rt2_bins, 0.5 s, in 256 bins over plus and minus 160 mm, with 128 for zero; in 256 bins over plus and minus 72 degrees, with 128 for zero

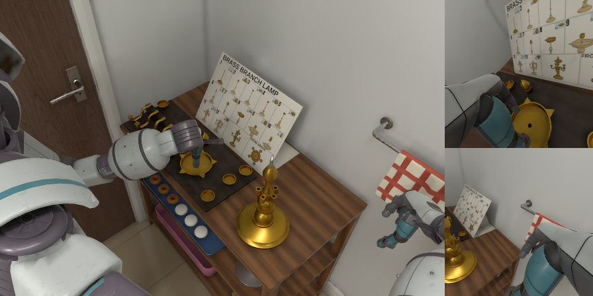R 666 -505 324, -15 32 -94, 90 44 1, 43, tips 21 15 153, 22 101 155, 9 55 93. L 583 139 84, 1 -1 -100, -54 -84 0, 29, tips 22 -24 154, 22 -92 155, 8 -54 92. Base. Camera 61 -608 1117, 44 51 -74, 76 -65 0

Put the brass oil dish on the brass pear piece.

0 128 128 128 128 128 128 165 128 128 128 128 128 128 128 128 128 127 132 124 128 129 129 186 128 131 128 128 124 128 128 127 131 128 128 128
